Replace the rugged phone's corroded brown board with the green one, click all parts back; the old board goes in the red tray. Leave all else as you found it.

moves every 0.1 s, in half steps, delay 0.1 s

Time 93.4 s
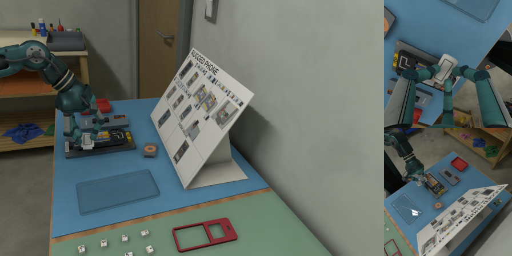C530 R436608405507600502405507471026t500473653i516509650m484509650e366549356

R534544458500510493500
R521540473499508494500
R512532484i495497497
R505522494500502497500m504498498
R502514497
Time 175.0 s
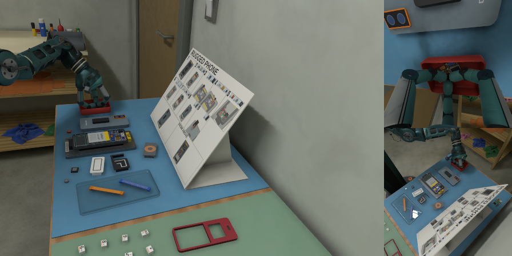C530 R419621484515598515403512522008t500488637i510506637m489506637e380563415

R500504500m508491492
R500504500t500508493i493495494m509491491
Rt500509493i491494494m510490491
Ri491494494m510491491
Rt500504497i496497497m504496496
Rt500499500i500500501m499500500
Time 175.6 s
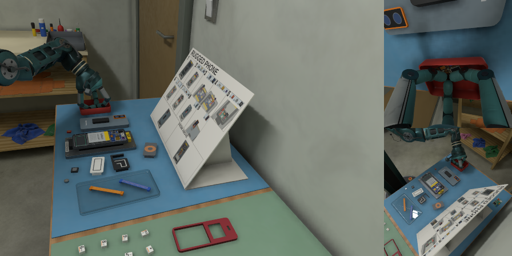C530 R420622484515598515403512522008t500489637i511506636m489506637e380563415

Ri501501500
Rt500498500i502501500m498501500
Rt500497500i503502500m497502500
hold
Ri503502501m496502501
Rm496502502
Rm496502502
Rm496502502
Ri502501501m496502502
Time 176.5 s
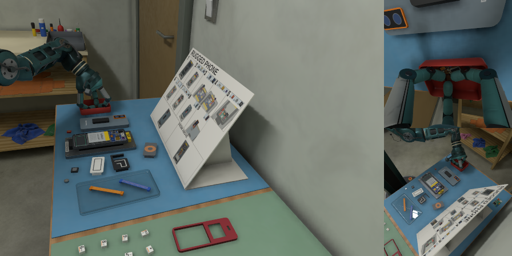C530 R420622484515598515403512522014t500485637i513508636m487507636e380563415

Ri502501501m496502502
Rm496502502
Ri502501501
R499486502m496502502
R499466502i502501501
R503458500495506504500t500499500i500500501m499500501
R506464495491514511500i499499500m503498500
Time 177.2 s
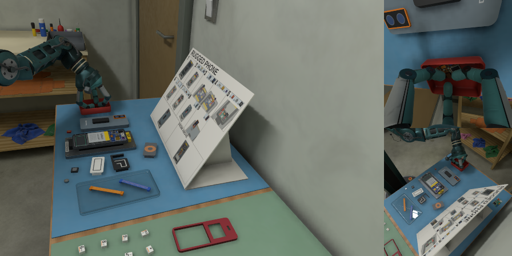C530 R419618484515598515403512523018t500485637i515509637m483510638e381563416

R511474489488520516500m503498499
R515484481487522517500
R518492476487522517500t500501500
R519494475488520516500i499499499
R516496479491514511500
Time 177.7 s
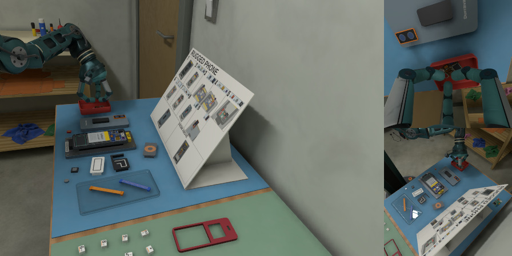C530 R422613481504600504407503537016t500484637i514508637m486508637e386556421

hold
hold
hold
B501500500
B508500500
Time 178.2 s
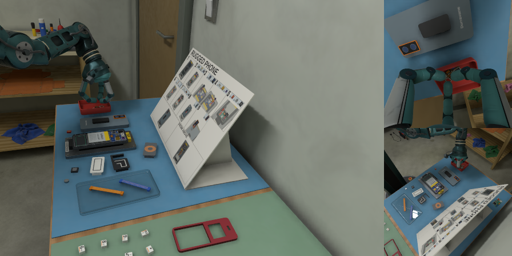C530 R424613478499600500410500543014t500485637i513508636m486508637e389554422

B520500500
B533500500
B544500500
B553500499
B562500499
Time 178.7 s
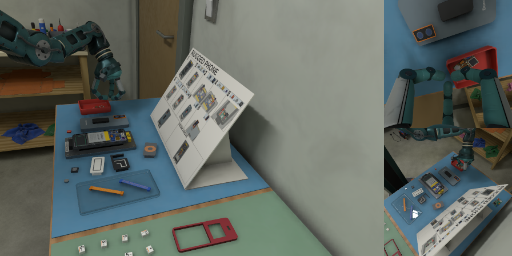C530 R437613490500600500409500543014t500485637i513508636m486508637e401554434

B567500499
B569500500
B568500500
B565500500
B561500499
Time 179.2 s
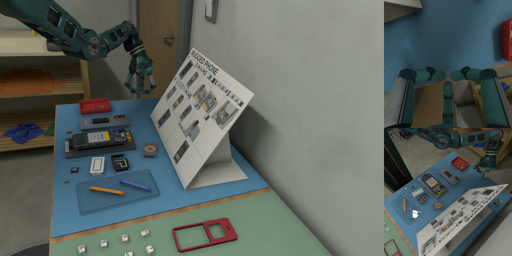C530 R463613513499600500410499543014t500485637i513508636m486508637e427554457

B553500499
B543500500
B532500500
B520500500
hold
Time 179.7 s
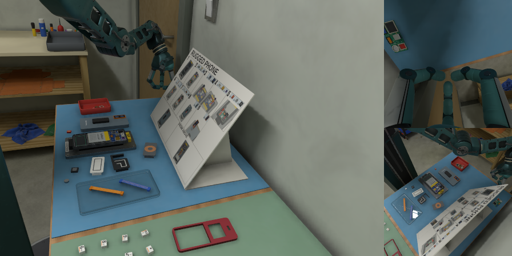C530 R478613526499600500410499543014t500485637i513508636m486508637e443554471

hold
hold
hold
hold
hold
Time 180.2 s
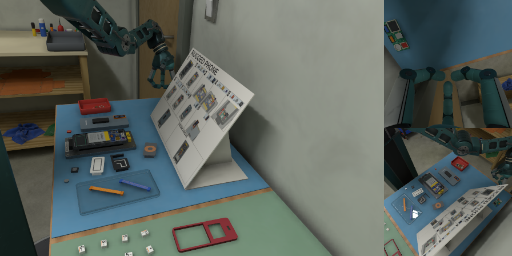C530 R478613526500600500410500543014t500485637i513508636m486508637e443554471

hold
hold
R515504494500504500500t500499499i501501500
R533512490501510498500t500497499i503502500m498501499
R544516488501514498500t500497500
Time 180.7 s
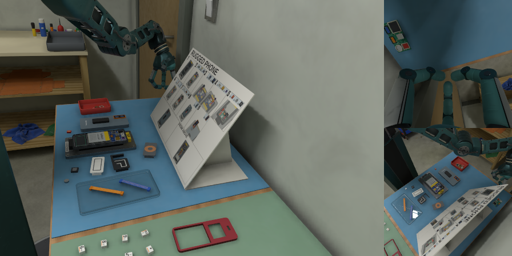C530 R481614525500600500411500546016t500484636i514508636m486508637e444553471

R544516488501516498500i502501500m498501500
R544514486501518498500
R542514484500518497500
R542514484500518497500
R542514484502518497500
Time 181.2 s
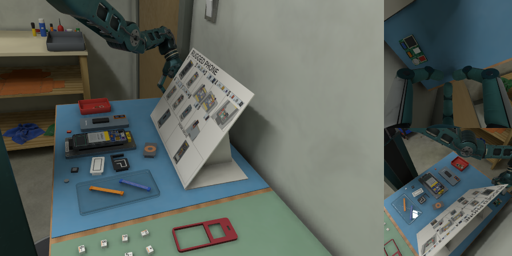C530 R492618522502600500419501559020t500482637i516509636m484509637e451547472

R540512477501518498500
R536510472501516498500
R533506467500510497500
R529504462500506497500
R524502465500502500500
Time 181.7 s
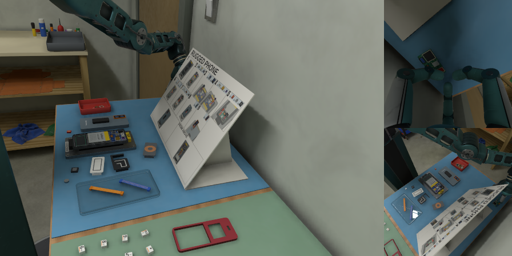C530 R501620515503600501426502567020t500482637i516509636m484509637e455547470

R520502470
R514502478
R511502483
hold
R502500497
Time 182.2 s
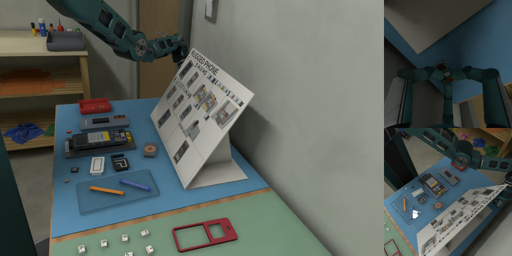C530 R505620509503600501426501568020t500482637i516509636m484509637e457554464

hold
hold
R502508501
R502514501
R500514503
R499512502
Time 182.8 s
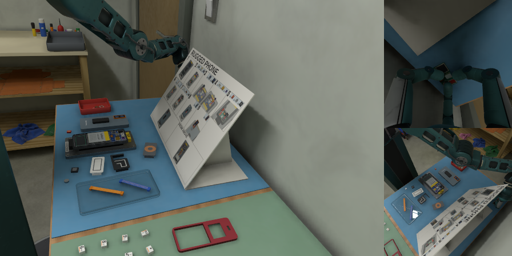C530 R505623509503600501426502568020t500482637i516509636m484509637e457553465

R500508500
hold
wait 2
Rt500506500i496498500m504497500
hold
Ri496498500m505497500
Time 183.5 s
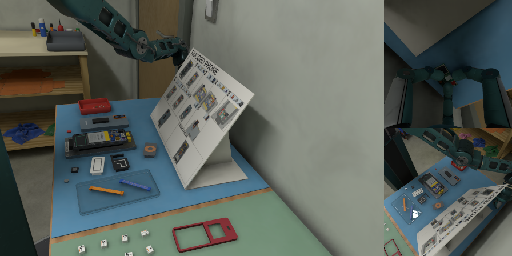C530 R505624509503600501426502568018t500483637i515509636m485509637e457553465

Rt500505500i496498500m505497500
Rt500504500i496498500m505497500
Rt500500499i499500499m501499499
Rt500503496i496497496m505497495
Rt500502497
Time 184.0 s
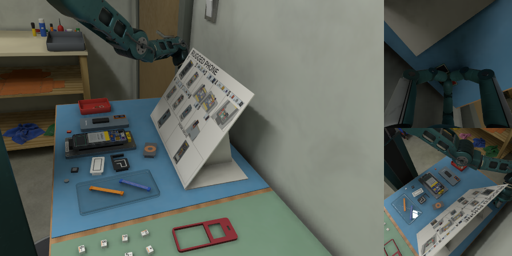C530 R505623509503600501426502568008t500489637i512507637m489506638e457553465

Rt500504498i494497497m506496496
Rt500505498i494496497m507496496
Rt500505497i493496496
Rt500506496i492496495m508495494
hold
R500500500t500507496i491495494m510494493
R499498502t500507495i490494493m510494492
R494492508
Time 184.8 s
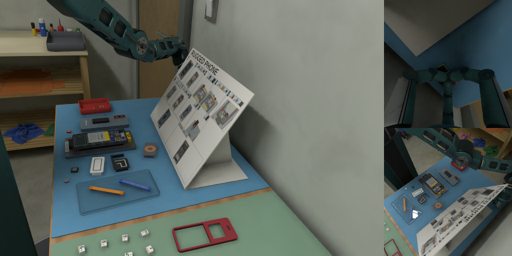C530 R505623509503600501426502568008t500489637i511507637m489506637e457553465

R487486518500498500500t500508494i489494492m512493491
R479482527500494500500t500509494i488493491m512493490
R473486535500490500500
R468490539499488502500t500510493i487492490m513492489
R464492538499486502500
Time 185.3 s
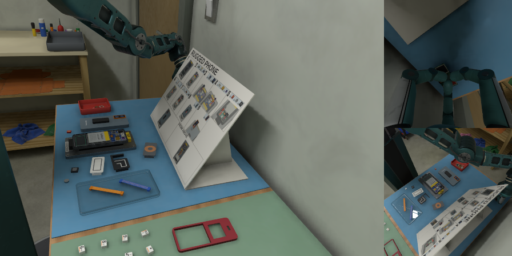C530 R499620516503600501422502563008t500489637i511507637m489506637e455549469

R460490530499484502500
R455486516499482502500
R453484502499484504500
R453482492500486503500
R454484485500490503500
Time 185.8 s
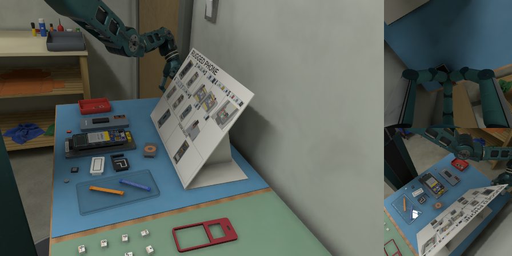C530 R488617520501600500414500552008t500489637i511507637m489506637e448555468

R454486478
R459488474
R464490475
R475494481
R487498490
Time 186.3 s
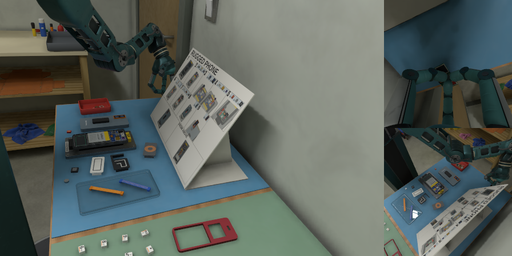C530 R478614514500600501413500550008t500489637i511507637m489506637e441564461

hold
hold
hold
hold
B497500500
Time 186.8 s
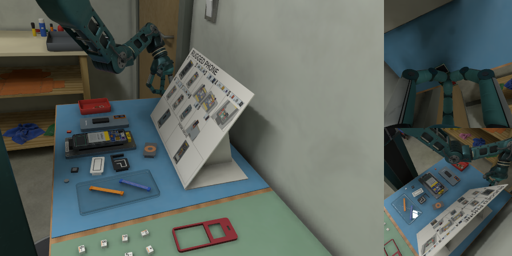C530 R478614514500600500413500550008t500489637i511507637m489506637e441564460

B489500500
B477500500
B465500500
B454500500
B445500500
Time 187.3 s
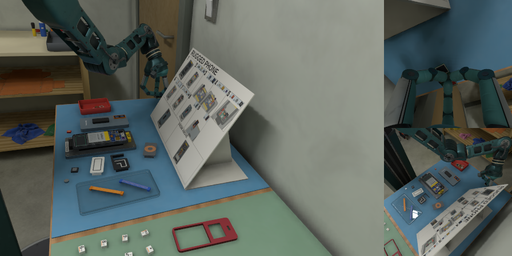C530 R471614507500600500413500550008t500489637i511507637m489506637e435564455

B437500500
B433500500
B430500500
B431500500
B433500500
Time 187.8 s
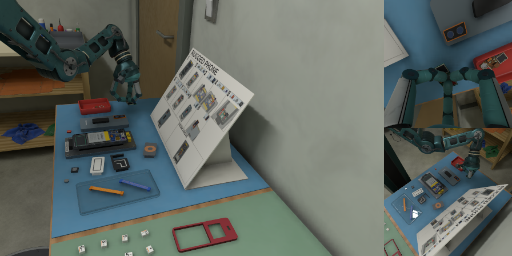C530 R443614482500600500413500550008t500489637i511507637m489506637e406564429

B439500500
B446500500
B455500501
B465500501
B477500500
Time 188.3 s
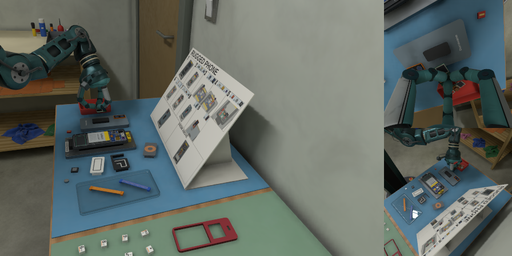C530 R424613466500600500413500550008t500489637i511507637m489506637e389564414

hold
hold
hold
hold
hold
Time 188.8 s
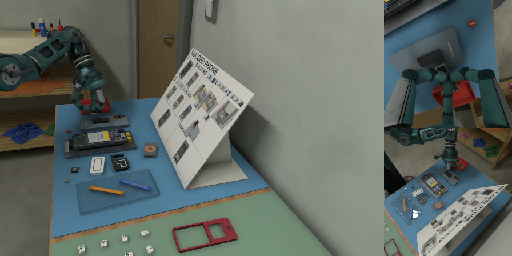C530 R422614464500600500413500550008t500489637i511507637m489506637e385564410

hold
hold
R502502501
Re498488499
R500502500e500480497
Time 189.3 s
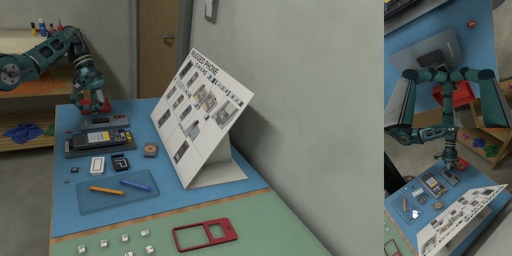C530 R422614463500600500413500550008t500489637i511507637m489506637e385564410

Re500474497
Re500472497
Re500464497
Re500460500
Re500458500
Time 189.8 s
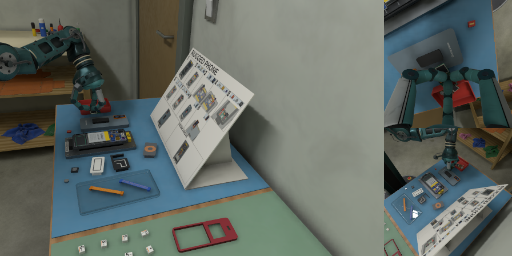C530 R422614463500600500413500550008t500489637i511507637m489506637e385555410

Re500456503
Re502454504
Re501452506
Re502450507
Re503450510
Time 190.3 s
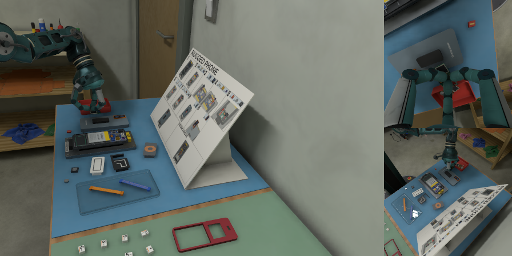C530 R422614463500600500413500550008t500489637i511507637m489506637e385543411

Re503454510
R500498500e503462510
Re504468508
hold
R502498501e502486504
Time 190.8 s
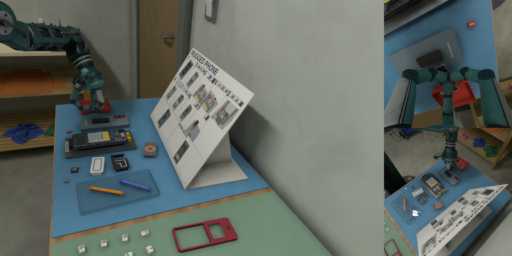C530 R422614463500600500413500550008t500489637i511507637m489506637e386534413

hold
hold
hold
hold
R500498480
R503498457500502500500
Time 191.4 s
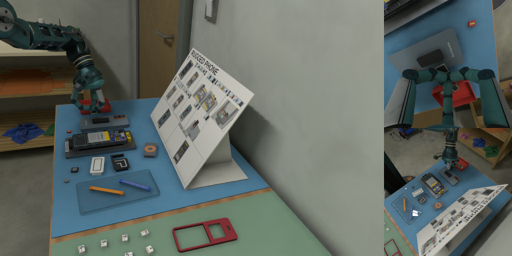C530 R422614463500600500413500550008t500489637i511507637m489506637e386535412

R506496429500506500500
R508492413500508497500
R506494399500508497500
R507494395500510497500
R507498395500510497500
